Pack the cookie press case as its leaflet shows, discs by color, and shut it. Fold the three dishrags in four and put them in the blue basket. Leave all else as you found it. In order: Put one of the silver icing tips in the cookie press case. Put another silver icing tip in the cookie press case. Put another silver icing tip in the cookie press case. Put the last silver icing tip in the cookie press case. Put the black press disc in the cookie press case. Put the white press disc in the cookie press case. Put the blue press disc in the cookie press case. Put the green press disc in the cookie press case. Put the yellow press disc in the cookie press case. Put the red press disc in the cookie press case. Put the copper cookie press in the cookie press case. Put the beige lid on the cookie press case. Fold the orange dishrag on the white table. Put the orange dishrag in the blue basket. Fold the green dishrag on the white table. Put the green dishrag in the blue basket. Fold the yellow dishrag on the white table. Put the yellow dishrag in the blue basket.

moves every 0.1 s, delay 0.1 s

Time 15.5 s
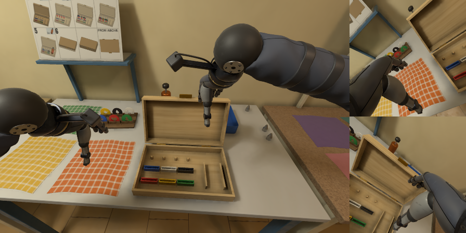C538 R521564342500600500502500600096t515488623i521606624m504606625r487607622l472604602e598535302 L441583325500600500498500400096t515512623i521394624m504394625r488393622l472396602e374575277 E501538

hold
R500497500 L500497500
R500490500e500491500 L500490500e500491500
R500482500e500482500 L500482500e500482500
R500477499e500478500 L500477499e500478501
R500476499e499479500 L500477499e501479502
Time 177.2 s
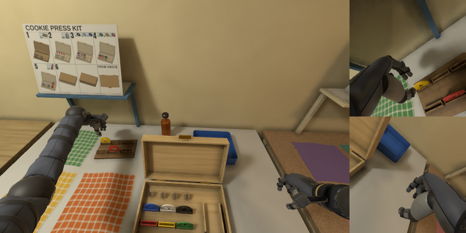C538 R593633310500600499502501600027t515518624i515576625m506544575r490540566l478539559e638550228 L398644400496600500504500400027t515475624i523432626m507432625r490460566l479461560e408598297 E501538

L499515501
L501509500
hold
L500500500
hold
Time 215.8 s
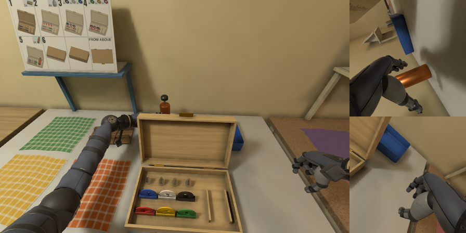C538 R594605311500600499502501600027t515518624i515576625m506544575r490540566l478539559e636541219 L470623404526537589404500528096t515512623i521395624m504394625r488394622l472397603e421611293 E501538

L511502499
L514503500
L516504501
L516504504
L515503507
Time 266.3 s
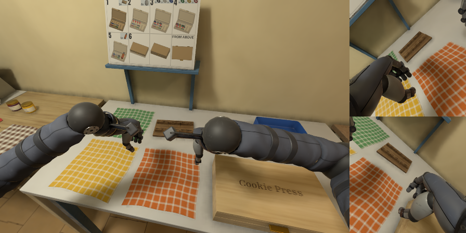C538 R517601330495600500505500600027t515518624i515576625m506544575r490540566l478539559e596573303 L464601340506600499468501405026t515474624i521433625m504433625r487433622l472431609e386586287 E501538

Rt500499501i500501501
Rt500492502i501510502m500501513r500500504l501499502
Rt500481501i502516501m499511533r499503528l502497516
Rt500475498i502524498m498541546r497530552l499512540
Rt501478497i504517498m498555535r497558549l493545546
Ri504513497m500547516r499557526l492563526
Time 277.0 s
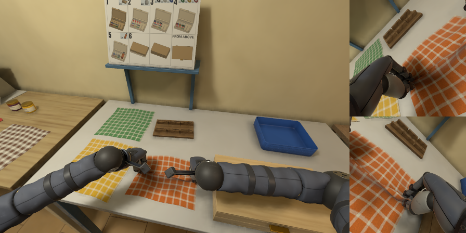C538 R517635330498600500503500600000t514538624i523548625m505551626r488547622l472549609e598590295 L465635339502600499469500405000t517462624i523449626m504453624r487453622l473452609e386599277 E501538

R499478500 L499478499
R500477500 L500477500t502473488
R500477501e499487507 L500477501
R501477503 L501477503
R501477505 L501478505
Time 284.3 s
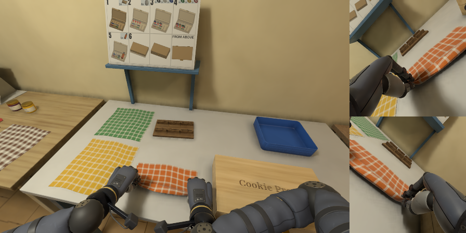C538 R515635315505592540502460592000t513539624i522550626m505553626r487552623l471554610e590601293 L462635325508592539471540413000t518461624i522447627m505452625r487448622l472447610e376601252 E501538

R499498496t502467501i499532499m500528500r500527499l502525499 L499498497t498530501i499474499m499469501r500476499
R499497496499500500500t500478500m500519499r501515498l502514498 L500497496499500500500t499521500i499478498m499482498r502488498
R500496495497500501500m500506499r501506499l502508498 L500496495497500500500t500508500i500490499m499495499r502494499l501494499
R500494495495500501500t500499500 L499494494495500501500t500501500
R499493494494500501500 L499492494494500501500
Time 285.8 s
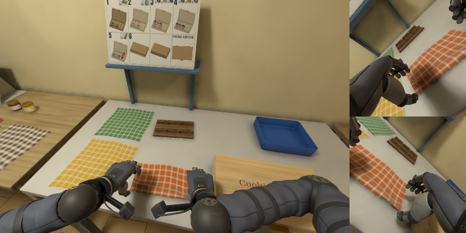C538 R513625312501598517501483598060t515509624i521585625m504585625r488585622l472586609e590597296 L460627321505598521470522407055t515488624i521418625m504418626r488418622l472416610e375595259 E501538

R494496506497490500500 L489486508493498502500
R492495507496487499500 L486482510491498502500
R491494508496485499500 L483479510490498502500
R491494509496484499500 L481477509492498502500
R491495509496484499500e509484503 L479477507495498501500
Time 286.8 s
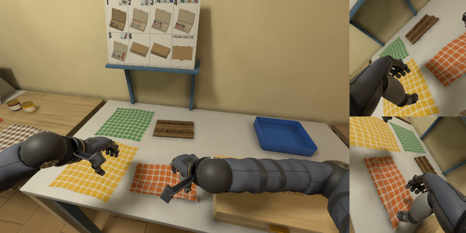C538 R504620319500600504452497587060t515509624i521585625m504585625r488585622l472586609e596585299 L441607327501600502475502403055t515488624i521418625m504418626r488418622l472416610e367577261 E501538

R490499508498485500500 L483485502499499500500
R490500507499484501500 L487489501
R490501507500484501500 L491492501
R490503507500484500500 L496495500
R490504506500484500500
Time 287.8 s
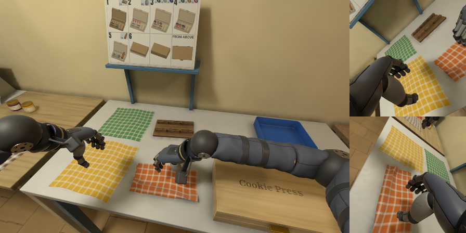C538 R492623326500600500409500541060t515509624i521585625m504585625r488585622l472586609e593579303 L433599328501600501476501403055t515488624i521418625m504418626r488418622l472416610e364569256 E501538

R493512505500484500500
R493519504500487500500
R493524504499490501500
R495522503499493501500
R498516502499495500500 L500500500
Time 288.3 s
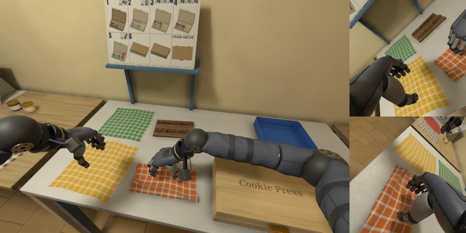C538 R488633329500600499401500517060t515509624i521585625m504585625r488585622l472586609e588583304 L433599328501600501476501403055t515488624i521418625m504418626r488418622l472416610e364569256 E501538

R499509500
hold
hold
hold
R500502500
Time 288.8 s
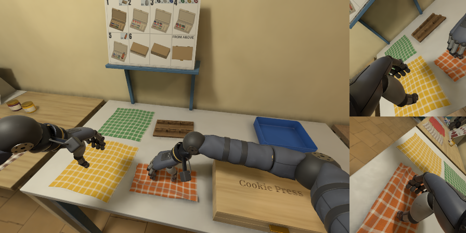C538 R488636329500600498401500514060t515509624i521585625m504585625r488585622l472586609e587584304 L433599328501600501476501403055t515488624i521418625m504418626r488418622l472416610e364569256 E501538

R500504500
R500504500
hold
R500502500
R500503500
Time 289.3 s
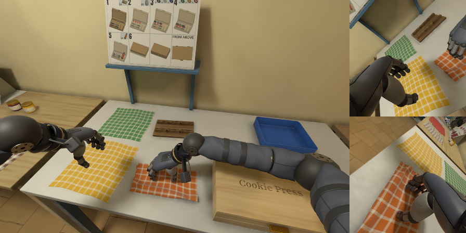C538 R488638329500600498401500514060t515509624i521585625m504585625r488585622l472586609e587585304 L433599328501600501476501403055t515488624i521418625m504418626r488418622l472416610e364569256 E501538

R501503500
R501503499
R500504499
hold
Rm500500501
Rm500500501
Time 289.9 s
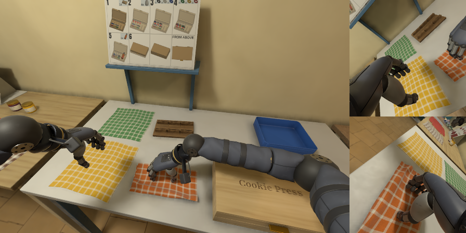C538 R487639330499600499401500514061t515509624i521585625m504584625r488585622l472586609e587585304 L433599328501600501476501403055t515488624i521418625m504418626r488418622l472416610e364569256 E501538

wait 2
Rt500505500i500494500m500495500r500495500l500496500
hold
Rt500505500i500494500r500495500l500496500
Rt500505500i500495500m500496500r500495500l500496500
Rt500505500i500495500m500496500r500495500l500496500
Rt500505500i500495500m500496500r500495500l500496500
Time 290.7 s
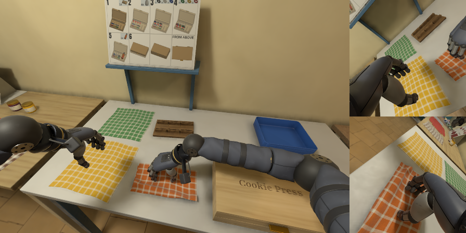C538 R487639329500600499401500514051t515512624i521577625m504579625r488578622l472580609e587585304 L433599328501600501476501403055t515488624i521418625m504418626r488418622l472416610e364569256 E501538

R501503500t500505500i500496500m500496501r500494500l500496500
Rt500505500i500496500m500496501r500494500l500496500
Rt500505500i500496500m500496500r500494500l500496500
Rt500505500i500496500m500495500r500494500l500495500
Rt500505500i500496500m500495500r500494500l500495500
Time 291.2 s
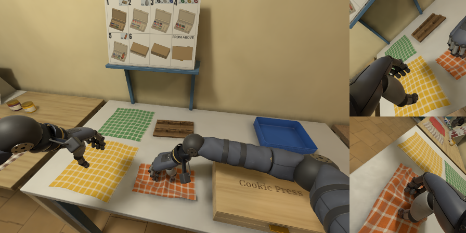C538 R487639330500600499401500514041t515516624i521571625m504573625r488569622l472574609e587585304 L433599328501600501476501403055t515488624i521418625m504418626r488418622l472416610e364569256 E501538

R501504500t500506500i500496500m500496500r500494500l501495500
Rt500506500i500496500m500496500r500494500l501494500
Rt500506500i500496500m500496500r500494500l500495500
Rt500506500i500495500m500496500r500494500l500495500
Rt500506500i500495500m500496500r500494500l500495500
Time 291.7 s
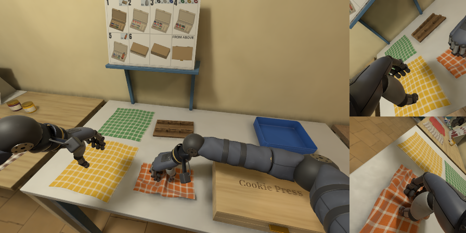C538 R487638330500600498401500514030t515521625i521566625m504567625r488559622l472565609e587585304 L433599328501600501476501403055t515488624i521418625m504418626r488418622l472416610e364569256 E501538

Rt500506500i500495500m500496500r500494499l500494500
R501504499t500506500i500495500m500496500r500494499l500494500
Rt501507500i500495500m500496500r500495500l500494500
Rt501507500i500495500m500496501r500495500l500494500
Rt501507500i500495500m500496501r500496500l500494500
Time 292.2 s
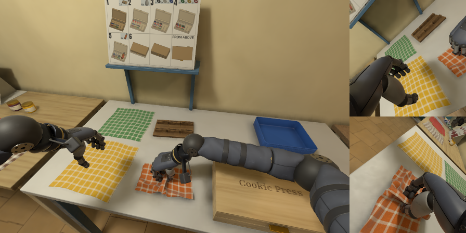C538 R487638330500600499401500514016t515528625i521558625m504561625r488550622l472556610e587585304 L433599328501600501476501403055t515488624i521418625m504418626r488418622l472416610e364569256 E501538

R501504500t500508500i500494500m500495501l500494500
R501504500t500508500i500494500m500495500
Rt500505499i500493499m500494500
Rt500503499i500492498m500493499
Ri500496498m500493499
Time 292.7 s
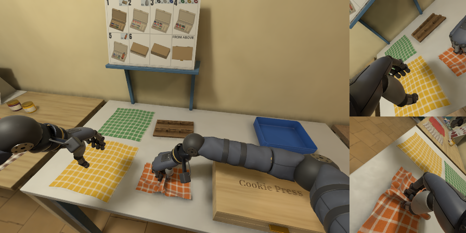C538 R487638330499600499401500514006t515533626i521553626m504554626r488547622l472550610e587585304 L433599328501600501476501403055t515488624i521418625m504418626r488418622l472416610e364569256 E501538

R501504500m500493499
Rt501512497i499495498m500498499
R502504500t502523493i499490496m501497497
Rt504533487i498485493m501494496
R501504499t504534486i498484493m501493496
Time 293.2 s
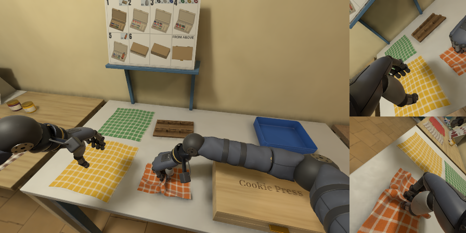C538 R488638330500600498401500514001t515533625i522549625m504550625r488548622l472549610e587585304 L433599328501600501476501403055t515488624i521418625m504418626r488418622l472416610e364569256 E501538

hold
hold
hold
Ri498483492r501495498
hold
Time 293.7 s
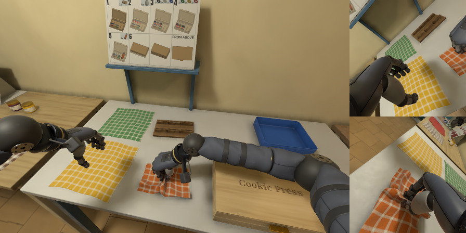C538 R488638330500600498401500514000t515535625i521550625m505551626r487548622l472549610e587585304 L433599328501600501476501403055t515488624i521418625m504418626r488418622l472416610e364569256 E501538

hold
hold
hold
hold
hold
hold
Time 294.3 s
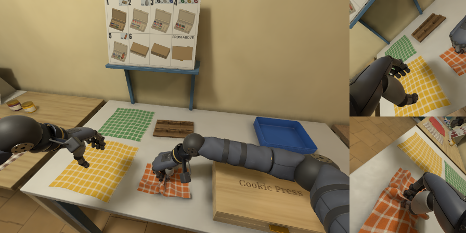C538 R488638330500600498401500514001t515535625i522551626m505551626r488547622l472549610e587585304 L433599328501600501476501403055t515488624i521418625m504418626r488418622l472416610e364569256 E501538

hold
hold
hold
hold
hold
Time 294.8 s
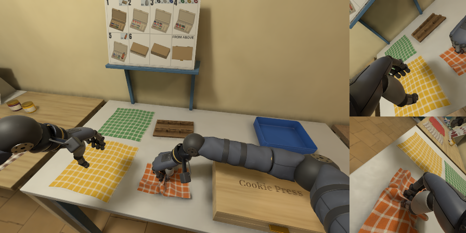C538 R488638330500600498401500514000t515535625i522551626m505551625r488546622l472549610e587585304 L433599328501600501476501403055t515488624i521418625m504418626r488418622l472416610e364569256 E501538

hold
hold
hold
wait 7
R501499500500500500500
R501497500
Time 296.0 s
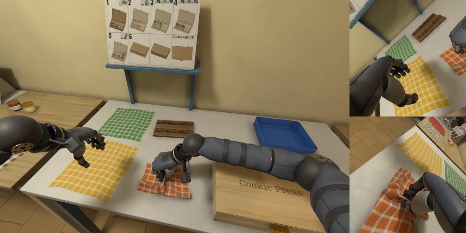C538 R488638329500600498401500514000t515535625i522551626m505551626r488546621l472549610e587585304 L433599328501600501476501403055t515488624i521418625m504418626r488418622l472416610e364569256 E501538

R500493500
R500489499
R500485500
R500482500
R500481500
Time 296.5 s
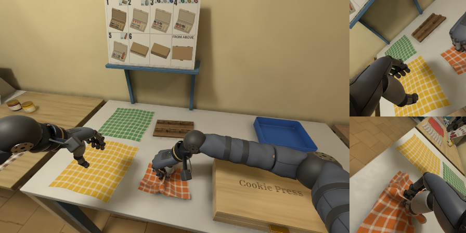C538 R488632329500600499401500514000t516536625i522551626m505551626r488545621l472549610e588582304 L433599328501600501476501403055t515488624i521418625m504418626r488418622l472416610e364569256 E501538

R500482500
R500484500
R500487500
R500492500
hold
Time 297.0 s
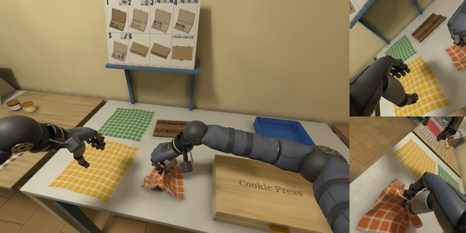C538 R488624329499600499401500514000t515536625i522551626m505551626r488545621l472549610e588579305 L433599328501600501476501403055t515488624i521418625m504418626r488418622l472416610e364569256 E501538

hold
hold
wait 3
R500494499
R500488499
R500482500
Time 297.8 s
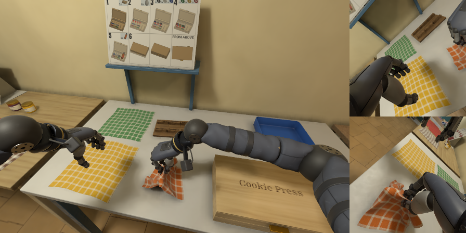C538 R488622329500600498401500514000t515536625i522551626m505551626r488545621l472549610e588578306 L433599328501600501476501403055t515488624i521418625m504418626r488418622l472416610e364569255 E501538

R500479500
R500477500
R500477500e500485504
R500478500
R500478500
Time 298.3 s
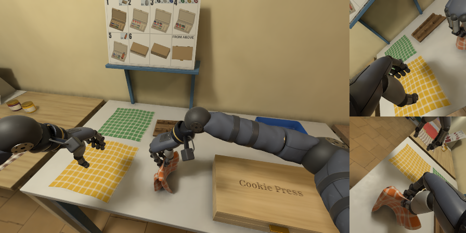C538 R488610329500600499401500514000t515536625i522551626m505551626r488545621l472549610e588571308 L433599328501600501476501403055t515488624i521418625m504418626r488418622l472416610e364569256 E501538

R500480500
R500484500
R500488500
R500492500
R500496500
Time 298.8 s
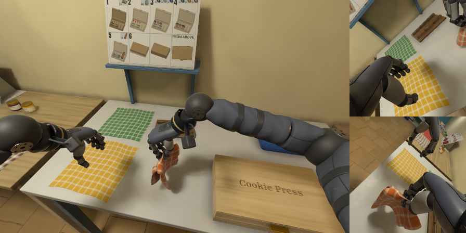C538 R488601329499600498401500514000t515536625i522551626m505551626r488545621l472549610e588567308 L433599328501600501476501403055t515488624i521418625m504418626r488418622l472416610e364569256 E501538

hold
hold
hold
hold
hold
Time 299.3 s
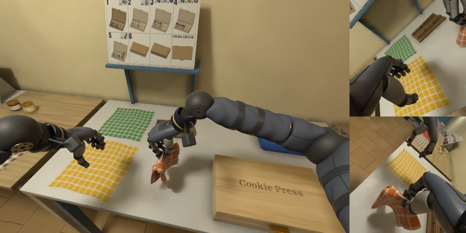C538 R488601329500600498401500514000t515536625i522551626m505551626r488545621l472549610e587567309 L433599328501600501476501403055t515488624i521418625m504418626r488418622l472416610e364569256 E501538

hold
hold
hold
hold
hold
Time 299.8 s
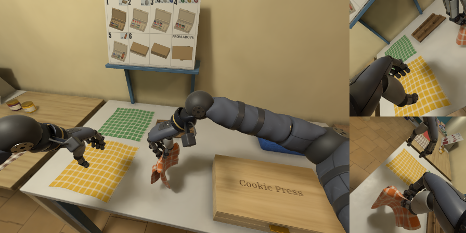C538 R488601329500600498401500514000t515536625i522551626m505551626r488545621l472549610e587567309 L433599328501600501476501403055t515488624i521418625m504418626r488418622l472416610e364569256 E501538

hold
hold
hold
B501500501
B509500504
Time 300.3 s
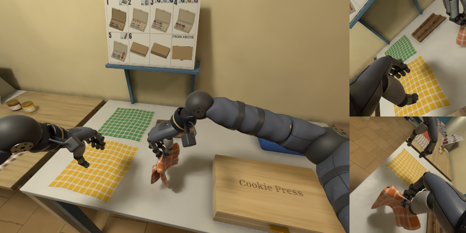C538 R488601329500600498401500514000t515536625i522551626m505551626r488545621l472549610e587567309 L433599328501600501476501403055t515488624i521418625m504418626r488418622l472416610e364569256 E501538

B522500511
B535501518
B546501523
L499502503 B554501526
B559501528
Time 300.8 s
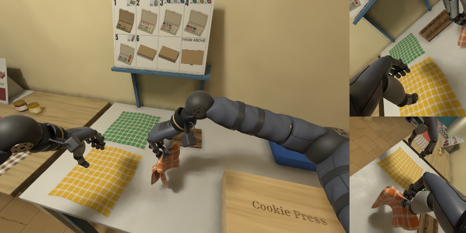C538 R488601329500600499401500514000t516536625i522551626m505551626r488545621l472549610e588567305 L433599328501600501476501403055t515488624i521418625m504418626r488418622l472416610e364569254 E501538

B559502530
B555501528
L499500499500499500500 B547501522
B537501518
L501498497 B524500513
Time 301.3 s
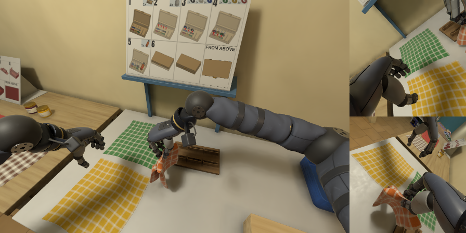C538 R488601329500600498401500514000t516536625i522551626m505551626r488545621l472549610e587567307 L433599327501600500477500403055t515488624i521418625m504418626r488418622l472416610e364569254 E501538

L501498497
hold
hold
hold
hold
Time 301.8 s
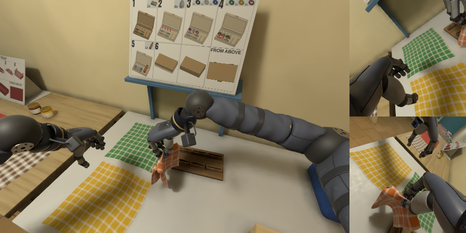C538 R488600329500600499401500514000t516536625i522551626m505551626r488545621l472549610e587567309 L433599328500600501477501403055t515488624i521418625m504418626r488418622l472416610e364569256 E501538

hold
hold
hold
hold
hold
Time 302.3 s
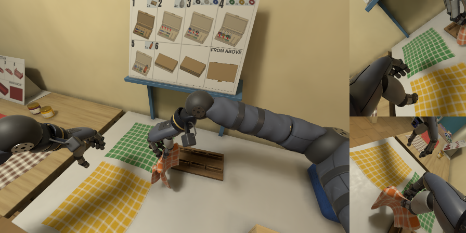C538 R488601329500600498401500514000t516536625i522551626m505551626r488545621l472549610e587567309 L433599328501600501477501403055t515488624i521418625m504418626r488418622l472416610e364569256 E501538

hold
hold
hold
hold
hold
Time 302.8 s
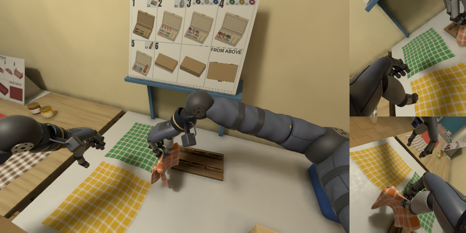C538 R488601329500600498401500514000t516536625i522551626m505551626r488545621l472549610e587567309 L433599328501600501477501403055t515488624i521418625m504418626r488418622l472416610e364569256 E501538

hold
hold
hold
hold
hold
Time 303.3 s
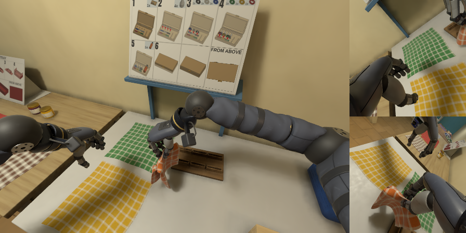C538 R488601329500600498401500514000t516536625i522551626m505551626r488545621l472549610e587567309 L433599328501600501477501403055t515488624i521418625m504418626r488418622l472416610e364569256 E501538

hold
hold
hold
hold
hold
R507499499500502500500
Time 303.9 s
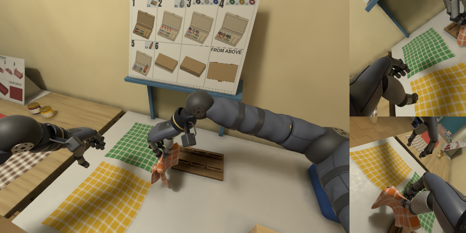C538 R488601329500600498401500514000t516536625i522551626m505551626r488545621l472549610e587567309 L433599328501600500477501403055t515488624i521418625m504418626r488418622l472416610e364569256 E501538

R516497498500504500500
R525495498500506500500
R533494497500508500500
R540493496500511500500
R546492495500512500500
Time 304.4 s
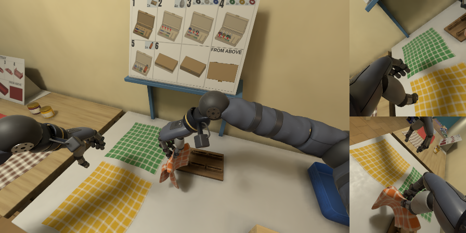C538 R500598328499600499403500525000t516536625i522551626m505551626r488545621l472549610e601566301 L433599328501600500477501403055t515488624i521418625m504418626r488418622l472416610e364569256 E501538

R548492495500513499500
R548492495500513499500e538489467
R548492495500513499500
R548492495500512500500
R548492495500512500500
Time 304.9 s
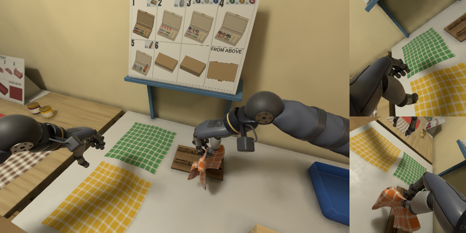C538 R527593326500600500412500548000t515536625i522551626m505552626r488545621l472549610e622561282 L433598328501600501477501403055t515488624i521418625m504418626r488418622l472416610e364569256 E501538

R548493494500513499500
R548494492500513499500
R547495491499513499500
R547496488498514499500
R547497487498515499500
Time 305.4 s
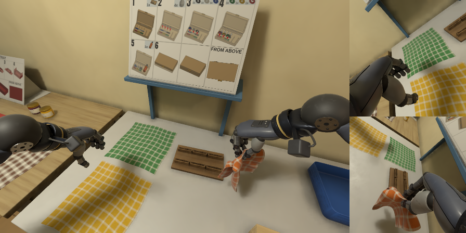C538 R553590322500600500427500568000t515536625i522551626m505552626r488545621l472549610e635557256 L433598328501600500477501403055t515488624i521418625m504418626r488418622l472416610e364569256 E501538

R546499485498514498500
R546499485498514498500
R546500484498515499500
R546500483498515499500
R546500483497514498500
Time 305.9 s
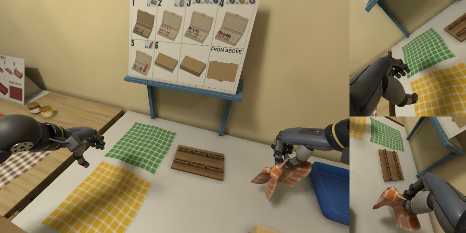C538 R579590313501600496449504586000t515536625i522551626m505552626r488545621l472549610e638552228 L433599328501600500477501403055t515488624i521418625m504418626r488418622l472416610e364569256 E501538

R546500484497514498500
R546500484498515499500e493496462
R545500483498516499500e491496466
R542500483497516498500e492495469
R539501482497516498500
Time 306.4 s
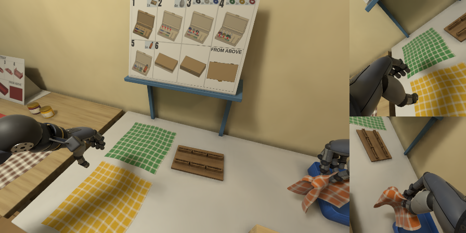C538 R605590304501600491476509597000t515536625i522551626m505552626r488545621l472549610e634548208 L433599328501600500477501403055t515488624i521418625m504418626r488418622l472416610e364569256 E501538

R537501481497516499500
R536502480497516500500
R534502480497516500500
R531503480496516500500
R527503481496516500500e493499486
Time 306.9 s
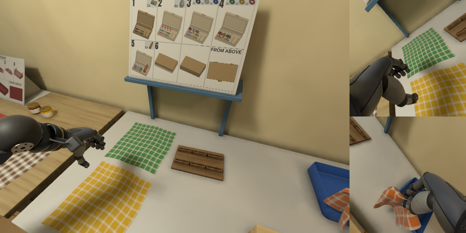C538 R624591293498599486507515599000t515536625i522551626m505552626r488545621l472549610e628545196 L433599328501600500477501403055t515488624i521418625m504418626r488418622l472416610e364569256 E501538

R524503483497516500500e493498488
R522504485497516500500e494495491
R520506486496515500500
R521510485497509500500
R522514485497503500500
